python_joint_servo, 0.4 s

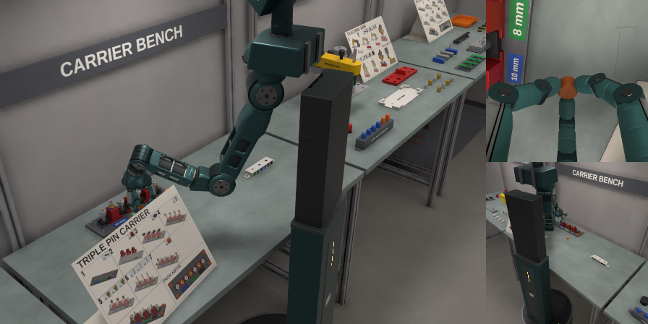R joints -32 18 102 -34 -96 -132, 469 168 101, 0 0 -100, -89 46 0, 16, tips 0 -16 151, 15 9 152, -13 8 152. Torso joints 791. Base. Camera -526 1323 1174, 39 -76 -52, -89 -45 -1
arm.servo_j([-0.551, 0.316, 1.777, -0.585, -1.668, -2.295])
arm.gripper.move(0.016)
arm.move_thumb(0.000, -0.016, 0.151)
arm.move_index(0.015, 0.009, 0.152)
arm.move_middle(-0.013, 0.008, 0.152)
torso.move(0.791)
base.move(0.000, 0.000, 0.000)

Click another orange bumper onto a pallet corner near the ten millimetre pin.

arm.servo_j([-0.534, 0.543, 1.405, -0.362, -1.352, -2.595])
arm.gripper.move(0.002)
arm.move_thumb(0.000, -0.005, 0.145)
arm.move_index(-0.002, -0.001, 0.143)
arm.move_middle(0.004, 0.000, 0.143)
base.move(0.000, 0.000, -0.001)
